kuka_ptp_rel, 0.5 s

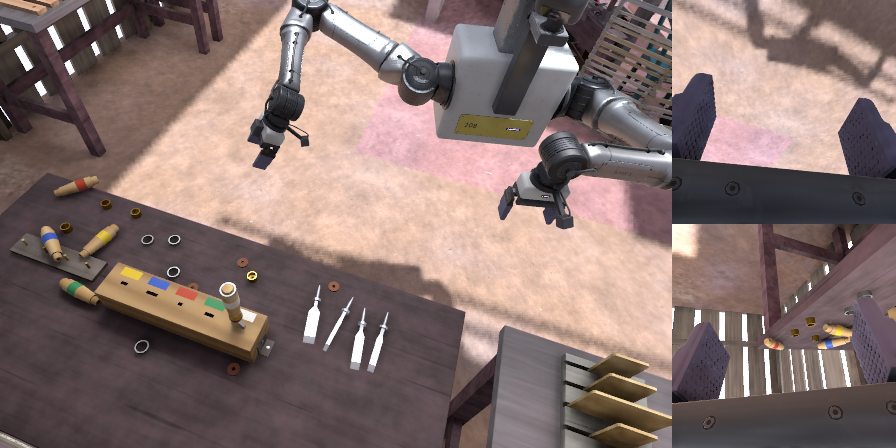R joints 60 124 -76 125 66 -65 85, 221 -663 156, 16 -47 -87, 94 33 0, 94. L joints 104 18 -85 103 105 -96 86, 448 3 265, 0 0 -100, 0 -100 0, 94. Torso joints 249. Base. Camera 1095 -425 983, -62 0 -79, -8 100 6

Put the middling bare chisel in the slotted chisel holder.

R: PTP_REL {A1 0.00, A2 0.01, A3 -0.04, A4 0.08, A5 -0.03, A6 0.00, A7 0.07}
L: PTP_REL {A1 0.00, A2 0.06, A3 0.00, A4 0.06, A5 0.01, A6 -0.01, A7 0.01}
SET_base({forward -17.9, left -65.4, turn_left 16.62})
